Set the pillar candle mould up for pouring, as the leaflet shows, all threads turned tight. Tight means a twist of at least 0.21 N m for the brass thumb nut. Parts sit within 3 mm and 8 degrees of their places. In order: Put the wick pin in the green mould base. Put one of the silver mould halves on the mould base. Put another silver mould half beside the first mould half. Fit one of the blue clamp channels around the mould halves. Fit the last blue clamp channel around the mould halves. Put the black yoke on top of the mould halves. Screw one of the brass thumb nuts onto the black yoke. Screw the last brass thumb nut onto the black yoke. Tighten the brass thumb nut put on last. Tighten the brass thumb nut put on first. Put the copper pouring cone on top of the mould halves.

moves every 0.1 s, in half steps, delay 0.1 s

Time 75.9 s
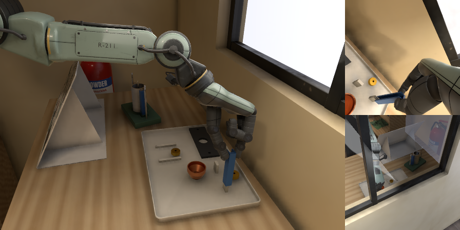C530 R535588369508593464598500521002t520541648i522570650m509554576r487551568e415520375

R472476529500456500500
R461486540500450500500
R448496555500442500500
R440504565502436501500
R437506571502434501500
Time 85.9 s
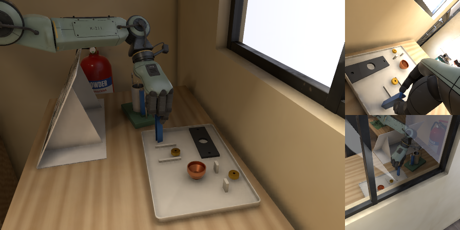C530 R491597423494600497551500414009t519536648i521575650m508553590r487548580e402525407

Ri500494500
Rt500504500i501494500
Rt500501500i500498499
Rt501505499i501494498m500500498r500500499
Rt501510497i502490496m500499496r500500496
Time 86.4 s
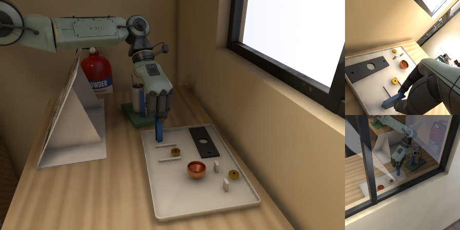C530 R491596423494600497551500414004t519538649i521570651m508553590r487548580e402525407

Rt501513496i502488496
Rm500500496r500500496
Ri502487496m500500496r500500497
Rm500500496r500500497
Rt502512497m500500496r500501497
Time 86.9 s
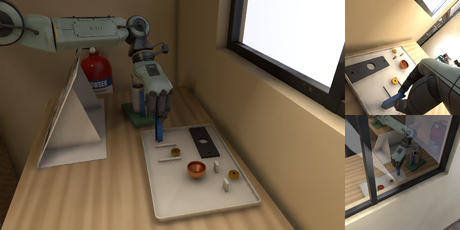C530 R491597423494600497551500414002t519540648i522569650m508552583r487549574e402525407

hold
R500494500m500500496r500501497
R500488500
R500480500m500501497r500501497
R500472500
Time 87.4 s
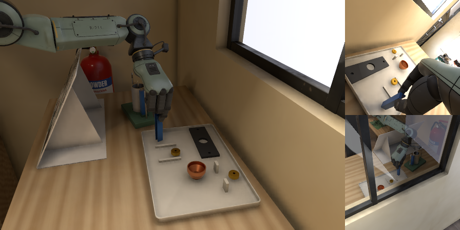C530 R491595423494600497551500414002t519540649i522569650m508552578r487550570e401525407

R500468500
R498466501499498502500i502488496m500501499r500501499
R488460507499486502500
R477454514500472500500
R469452518500466500500
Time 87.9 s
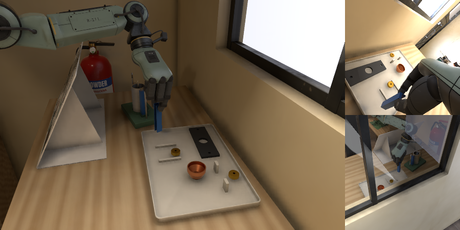C530 R490585424494600496557500418003t519540649i522569650m508554576r487551568e396530405

R457452524500464500500
R446454532500460500500
R440454538500454500500
R434452545499450502500t503513496
R431456567499442502500
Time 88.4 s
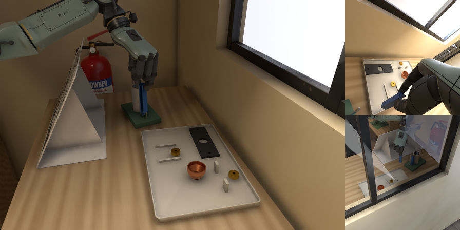C530 R476571433497600494584500446003t519540648i522569650m508554576r487551568e381540401

R433462595499432502500
R451470606499432502500
R480476607500438500500
R500478602502444501500
R509478599502446501500
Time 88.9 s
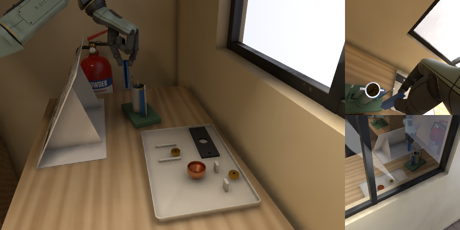C530 R464562459501600492600499503003t520540648i522569650m508554576r487551568e377540406

R509492586502448501500
R507512567502450501500
R504522541504462501500
R502522515
R501516502
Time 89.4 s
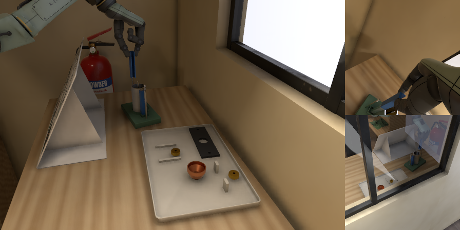C530 R467563477503600493590500543003t520540648i522569650m508554576r487551568e381537409

hold
hold
hold
R499502498501504496500
R499502498504510495500
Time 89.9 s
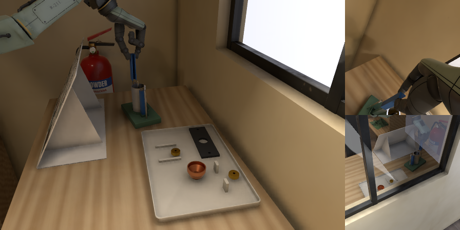C530 R467565477503600494590499543003t520540648i522569650m508554576r487551568e380538408

R499504498503508497500
R500506500
R500510500
R500512500
R500514500
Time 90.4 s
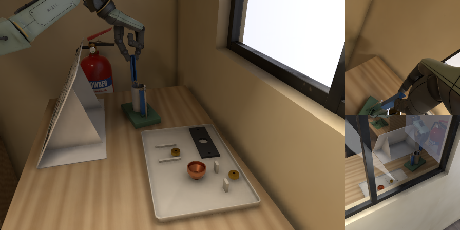C530 R466567476505600495592497539003t520540648i522569650m508554576r487551568e378539407

R501516498
R501524496
R501534496
R501544496
R501550496t503512497i501488496
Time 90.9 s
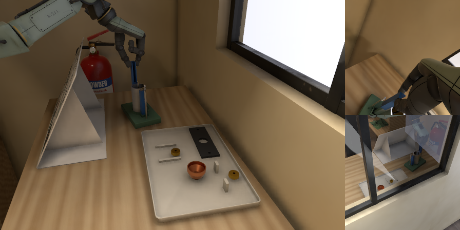C530 R467574476505600495592497539003t520540648i522569650m508554576r487551568e377540406

R501552496
R501550498
R501542498
R500532500
R500524500
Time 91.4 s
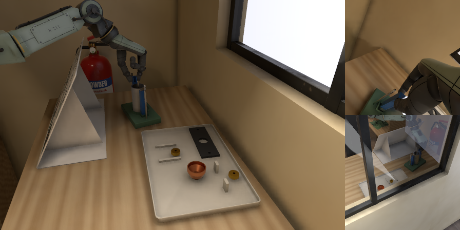C530 R467587475505600495592497539003t521540649i521569650m508554576r487551568e375542404

R498520499
R498516499
R499512502
R500506500
R500502500
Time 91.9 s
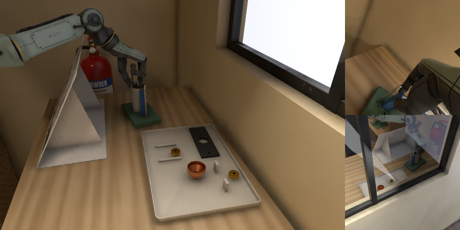C530 R467592475505600495592497539003t521540649i521569650m508554576r487551568e375542404

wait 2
Rt501506498i501494498
Rt500501500i500499500
Rt500499500i500501500
hold
Rt500499500i500501500
hold
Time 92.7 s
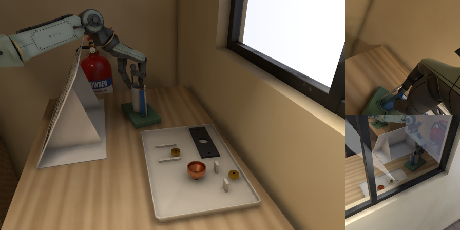C530 R467592475505600495592497539006t520538649i521571651m508554576r487551568e375542404

Rt500495500i499505500m500500501r500500501
Rt500492500i499510499m500501504r500498505
Rt500494500i499508499m500498508r500499506
Rt499498500m500496507r500499506
Rt500501500m500499507r500499506
Rm500500506r500499505
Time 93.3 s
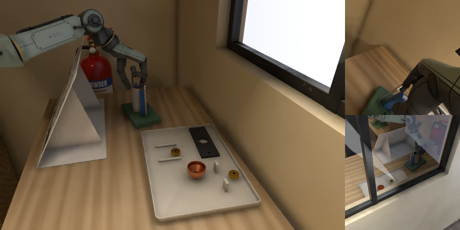C530 R467592475505600495592497539015t520531649i520580650m508551584r487550574e375542404

Rt500501500i500499500m500501504r500499504
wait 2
Rm499500501
R500498500
Rm500500501
R500494500
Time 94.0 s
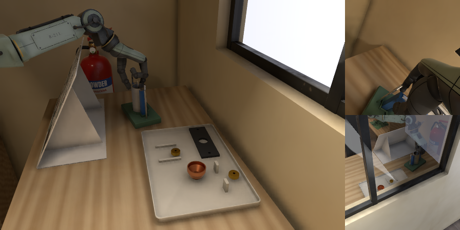C530 R467592475505600495592497539014t520532649i520580650m508552589r487549579e375542404

R500486500
R500474500
R500464500
R500470500
R500486500
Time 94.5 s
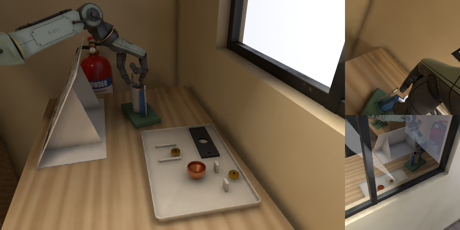C530 R467585475506600495592497539014t520532649i520580650m508552590r487549579e375542404

hold
hold
hold
Rt499495501i499507502
Rt499482503i498521503
Rt500468501i499535500
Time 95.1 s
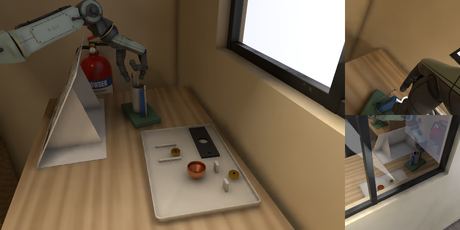C530 R467584475505600495592497539025t519526650i519589652m508552590r487549579e375541404

Rt500464498i500535497
Rt501472496i501524496
hold
hold
hold
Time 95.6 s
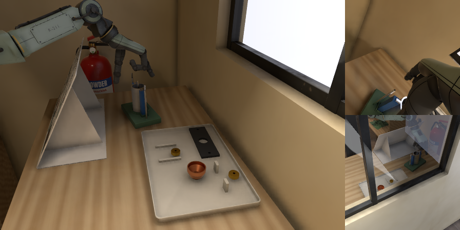C530 R467585475505600495592497539081t520488648i520624649m508552590r487549579e375541404

R537484467500504500500t500501500i500498500
R574468435501508502500t500505501i500495501
R588464424501508502500t500508501i500493501
R584470425501508502500t499509500i499494499
R584474423501508502500t499510500i499496498
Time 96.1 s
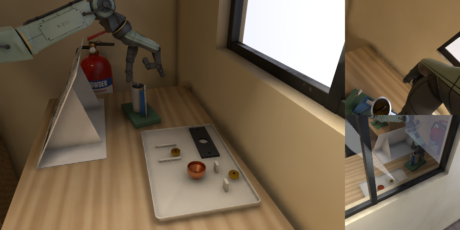C530 R484578460503600496594498534067t520496649i520612652m508552590r487549579e385538401

R589478423502508501500t500510500i500497498
R594494420502510501500t500511500i500496499
R592514417502510501500t500510499i500493500
R587528422502510501500t500510493i500490496
R577534432502508501500t501508491i501490490
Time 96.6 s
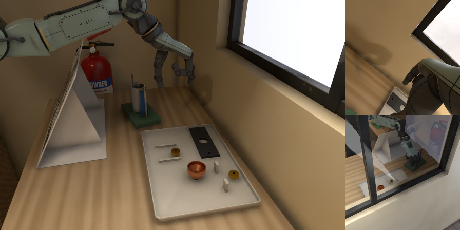C530 R509579438500600498597500525045t520512647i519602649m508552590r487549579e401530395

R571536438502508501500t500503493i500495493
R563540444502508499500t499499499i500497493
R549544456502506499500t500501498i499500500
R537546469501506498500t500505497i500497500m500500499r500500499
R525542478501506498500t500502497i500501500m499500500r500500501
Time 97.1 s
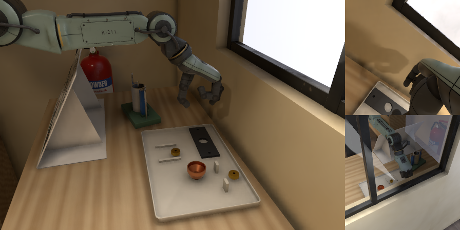C530 R524590424499600500598501519037t520518639i520595641m508552590r487549579e414519391

R511532491t500502500i501497498m500500499r500500499
R502520499t500504501i501495498m500500497r500500497
R499510502t500499499i500501498m500500501r500500501
Rm500500501r500500502
hold
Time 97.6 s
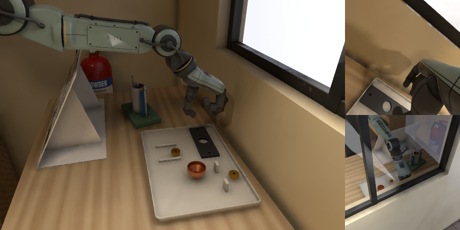C530 R526595422499600500598501518035t520519637i520594638m508552589r487548579e417515391

Ri500501500
R500502500
R500512500e500512500
R500528500e500530500
R498544499e500540500
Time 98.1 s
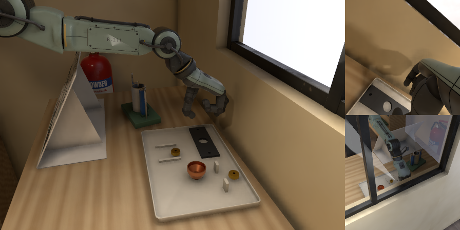C530 R526598422500600500598500518037t520518637i520595638m508552589r487549580e417518391

R500552500e504534501
R502546501e504532501
R502536501e500538500
R498536499e498542499
R498536499e498542499
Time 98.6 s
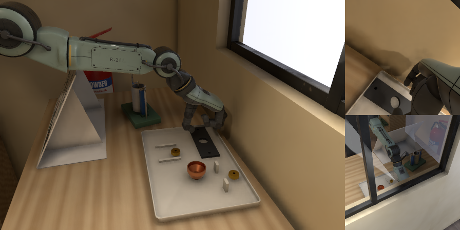C530 R526611422500600500598500518037t520518637i520595638m508552589r487549580e418529391

R500524500e494544498
Re494528498
hold
hold
hold
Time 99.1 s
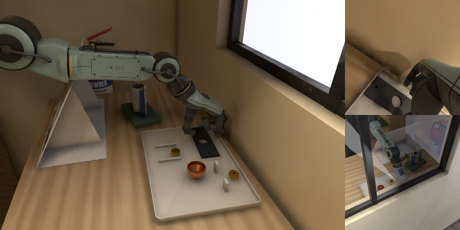C530 R527612422501600500598499518037t520518637i520595638m508552589r487549580e417534391

hold
R484508497501500511500
R473498492504498520500
R472498487506498523500
R475502486507500525500
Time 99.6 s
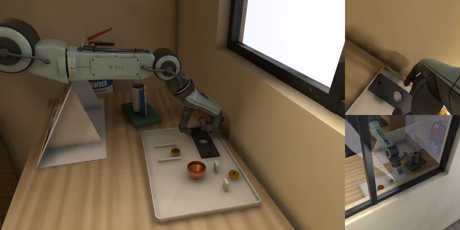C530 R522610421491599503598509519037t520518637i520595638m508552589r487549580e417535389

R477502487506500523500
R483496488504500516500
R489492495503500509500
hold
hold
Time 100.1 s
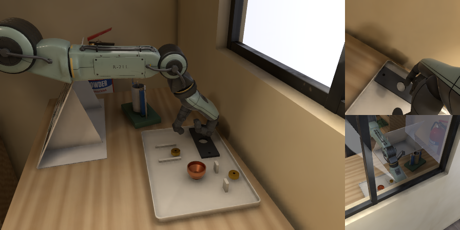C530 R517609419478597507596520519037t520518637i520595638m508552589r487549580e418534387

R500502500
R500504500
R498514501
R498524501498500499500
R498528499
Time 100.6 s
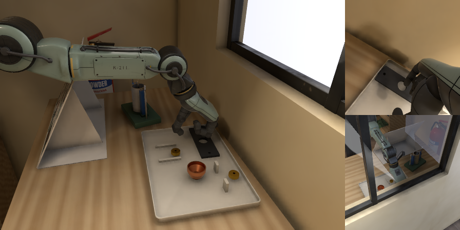C530 R517612419478597506596521519037t520518637i520595638m508552589r487549580e419533388

R501524498
R501518498500500500500
R501510498
R500504492
R500502485
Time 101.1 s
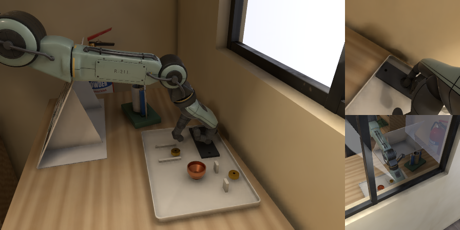C530 R517616418478597506596521519037t520518637i520595638m508552589r487549580e421531388

R501502482
R503502478
R503500476
R501500475
R503500478
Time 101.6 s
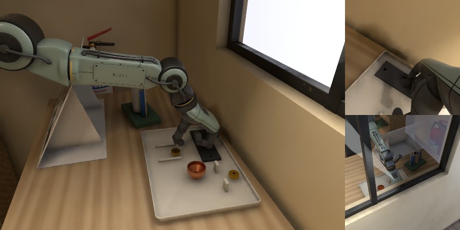C530 R517617412478597506596521519037t520518637i520595638m508552589r487549580e420532385

R503500476
R503500476
R502500480
R500494492
R499486502
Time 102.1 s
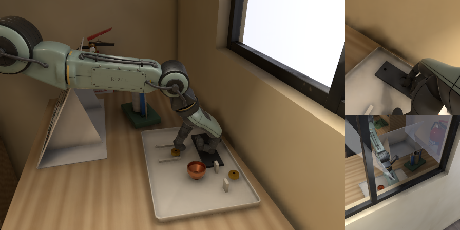C530 R518616407478597506596521519037t520518637i520595638m508552589r487549580e420533382

R498478506
R501478504
R513488506503500490500
R528500513504502480500
R531508516505502478500
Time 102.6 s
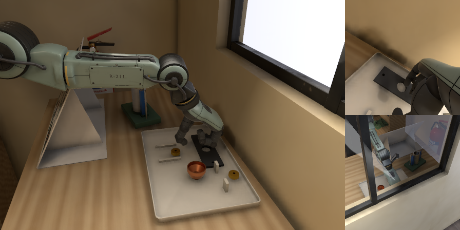C530 R521613409485599508597513518037t520518637i520595638m508552589r487549580e418535382

R531508516505502478500
R522508511503502482500
R511506505501500490500
hold
R502498501501500498500
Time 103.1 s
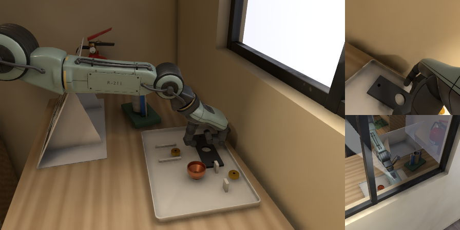C530 R527614411497599510598501518037t520518637i520595638m508552589r487549580e417536383

hold
hold
R502508501499502502500
R502516501
R502520501
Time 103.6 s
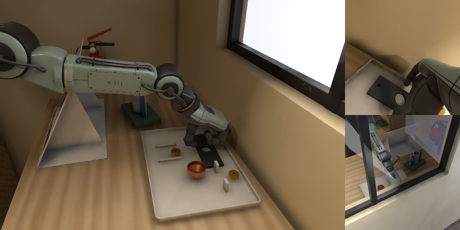C530 R527616411497599510599501517037t520518637i520595638m508552589r487549580e419534383

R500522500
R500516500
R498512499
R498510499
hold
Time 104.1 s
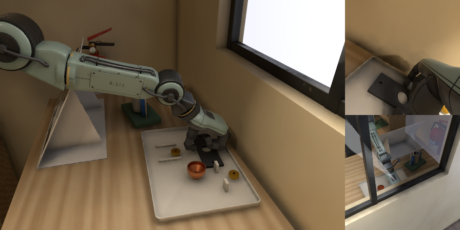C530 R527619411497599510599501517037t520518637i520595638m508552589r487549580e421531384

hold
Rt502504494i501496494
Rt502505492i502495492
Rt502505493
Rt499502502i500498501
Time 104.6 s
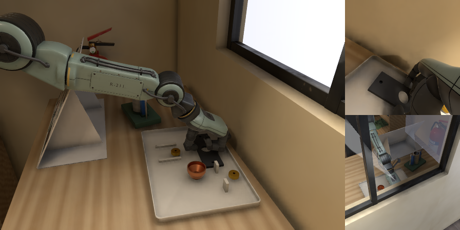C530 R527620411497599510599501517030t522522630i522590631m508552589r487549580e421531384

Rt499502504i500498503m500500498r500500498
Rt499503500i500496499m500500497r500500497
Rt500504498m500500497r500500497
Rm500500498r500500498
hold
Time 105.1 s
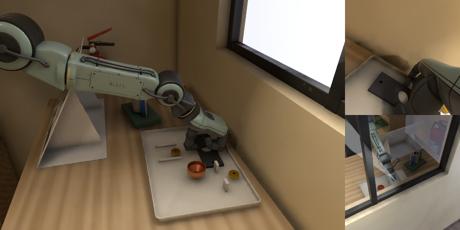C530 R527619411497599510599501517030t521522631i522590631m508552586r487549576e421531384

Rm500500499r500500499
hold
R500500500
R500496500
R500490500
R500482500
R500482500t501505499i501495499m500500499r500501499
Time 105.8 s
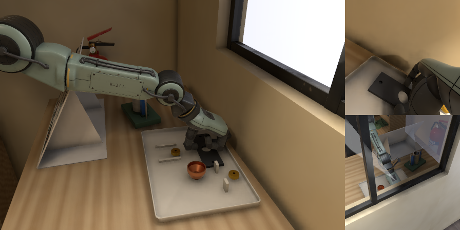C530 R527618411497599510599501517030t521522631i522590631m508552585r487549576e419533383

hold
Rt501506499i501494499m500500498r500500498
hold
Rt500508498i501493498m500500498
R500494500
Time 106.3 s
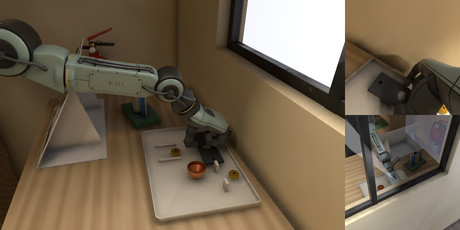C530 R527617411497599510599501517030t522522631i522590631m508552583r487549574e419534383

R500480500t500509498i501492498r500501499e500482500
R500466500e502462501
R500452500t500510497i501491497m500501498r500501498e500458500
R498448499e496464501
R500450500t501511497i502489497e498462501
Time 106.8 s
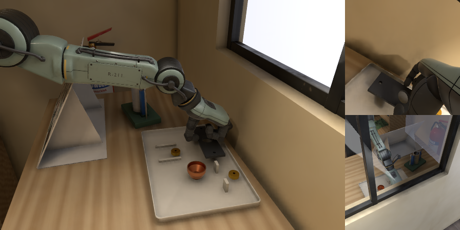C530 R527608411497599510599501517030t521523631i522590632m508553581r487550572e418526383

R500458500e500460500
R500462500t501513497i502488496m500500499r500500499e500460500
R500470500e504456501
R498486499t501514496i501487495m500500498r500501498e506464502
Re504486501
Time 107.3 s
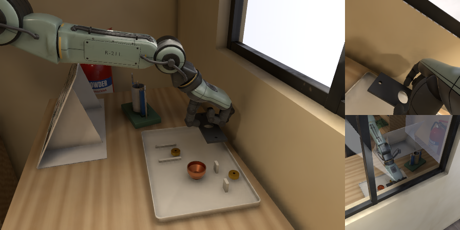C530 R527598411497599510599501517030t522523631i522590632m508553579r487550571e419515383

Rt501515495i502486495
R502498501
Rt501517495i503484495m500500499r500500499
R499496502
R486488512500498500500
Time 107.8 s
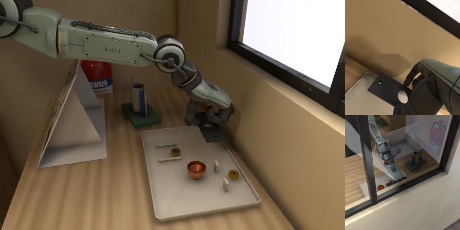C530 R527598411497599510599501517030t522523631i523590632m508553578r487551569e419515383

R471480527500496500500m500501498r500501499
R465476533500496500500
R464474535500496500500
R456472543500494500500
R444468554500492500500
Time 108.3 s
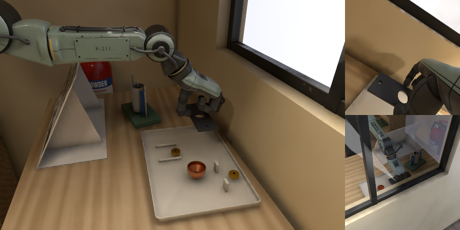C530 R519592419497600509598501520030t522523631i523590632m508554576r487552568e407527386

R432466565501490502500
R426466571501490502500
R425468575502488501500
R422472578501488502500
R419472580501488502500
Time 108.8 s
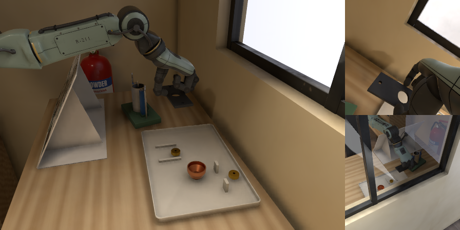C530 R500583438497599510596500530030t522523631i523590632m508554576r487552568e392537391

R417472581501488502500
R419472580501490502500
R425474573502490501500
R434484566500490500500
R446502554499490502500
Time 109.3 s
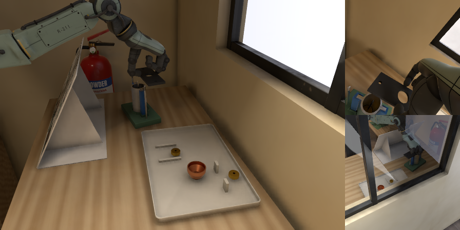C530 R478575460496599510592499539030t522523631i523590632m508554576r487552568e382541396

R458520542501490502500
R478524523
R494518506
R500510500
hold
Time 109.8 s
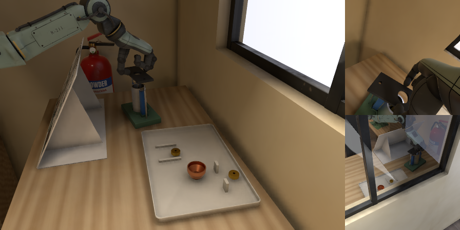C530 R471580467495599510590500543030t522523631i523590632m508554576r487552568e379542397

hold
hold
R499502498502500499500
R499506498503502497500
R499510498
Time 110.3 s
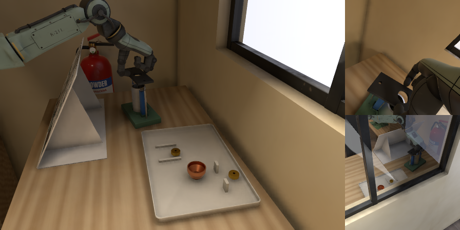C530 R471581467496599512590499543030t522523631i523590632m508554576r487552568e378543396

R500510500
R500514500
R500516500
R500516500
R500518500
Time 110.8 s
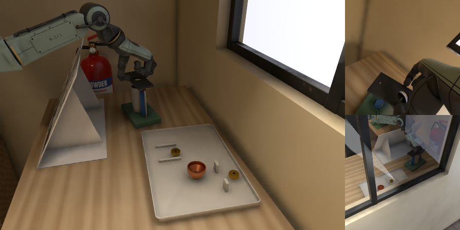C530 R471585467496599512590498543030t522523631i523590632m508554576r487552568e377543396

R499518498
R500516500
R500512500
R500508500
R500504500
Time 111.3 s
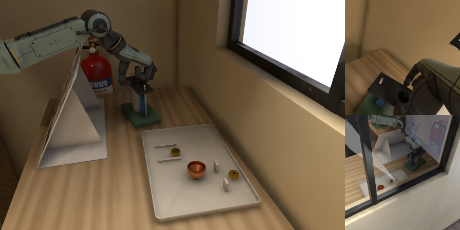C530 R471589467496599512590498543030t522523631i523590632m508554576r487552568e376544396

hold
hold
Rt501509498i500491498
Rt500499500i500499500
Rt500499501i500501501
Rt498499502i500501502
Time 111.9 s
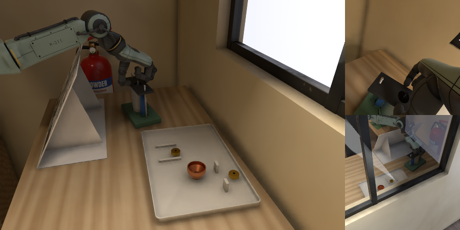C530 R471589467496599512590498543031t522522631i522590632m508554576r487552568e376544396

Rt497499504i500502503
Rt499499502i499502503
Rt499494509i498505509m500500501r500500501
Rt500493509i498504509m500499506r500498505
Rt498496506i498504507m500499507r500497508
